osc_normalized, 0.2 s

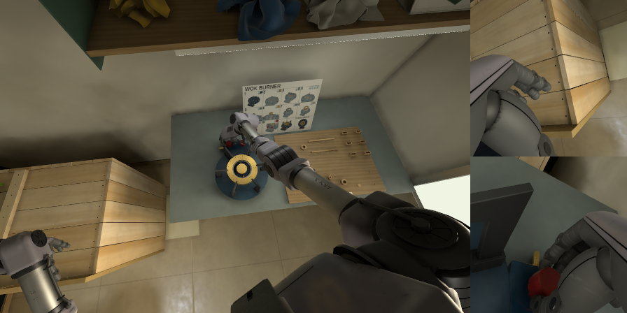R 582 -219 66, -9 3 -100, 64 77 -4, 27, tips 15 25 124, 22 66 125, 5 68 125, -12 43 55, -28 40 51. L 410 524 292, -54 21 -81, -84 -13 52, 96, tips 15 12 123, 26 -105 124, 5 -106 125, -16 -106 122, -40 -102 103. Base. Camera 208 -29 943, 31 -19 -93, -53 -85 0

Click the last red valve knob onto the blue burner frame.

[-0.002, -0.001, -0.029, 0.000, 0.000, 0.000, 0.74, 0.000, 0.000, 0.000, 0.000, 0.000, 0.000, 0.000, 0.000, 0.000, 0.000, 0.000, 0.000, 0.000, 0.000, 0.000, 0.000, 0.000, 0.000, 0.000, 0.000, 0.000, -1.00, 0.000, 0.000, 0.000, 0.000, 0.000, 0.000, 0.000, 0.000, 0.000, 0.000, 0.000, 0.000, 0.000, 0.000, 0.000, 0.000, 0.000, 0.000]
